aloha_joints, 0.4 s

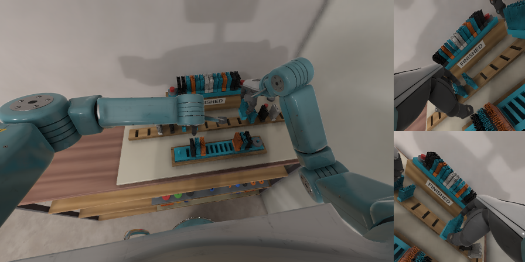R joints 30 23 -11 119 20 -100 20, 501 -250 961, 0 0 -100, 100 0 0, 29, tips 15 17 124, 14 76 125, 6 45 63. L joints 81 6 -96 96 37 -86 94, 478 -48 912, 0 0 -100, -100 1 0, 40, tips 15 -9 124, 15 -84 125, 6 -44 74. Torso joints 325. Base. Camera 133 -11 1370, 56 -9 -82, -15 -99 0
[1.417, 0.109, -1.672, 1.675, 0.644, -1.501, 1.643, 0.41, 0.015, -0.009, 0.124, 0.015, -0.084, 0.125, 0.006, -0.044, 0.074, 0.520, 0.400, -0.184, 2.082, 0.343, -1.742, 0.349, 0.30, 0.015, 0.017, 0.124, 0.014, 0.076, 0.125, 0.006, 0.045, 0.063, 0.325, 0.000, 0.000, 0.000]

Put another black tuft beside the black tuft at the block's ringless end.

[1.449, 0.256, -1.669, 1.661, 0.675, -1.379, 1.540, 0.42, 0.015, -0.010, 0.124, 0.015, -0.085, 0.125, 0.006, -0.044, 0.073, 0.378, 0.364, -0.275, 2.362, 0.235, -1.876, 0.470, 0.14, 0.016, 0.033, 0.121, 0.016, 0.060, 0.122, 0.006, 0.045, 0.063, 0.324, 0.000, 0.000, 0.000]
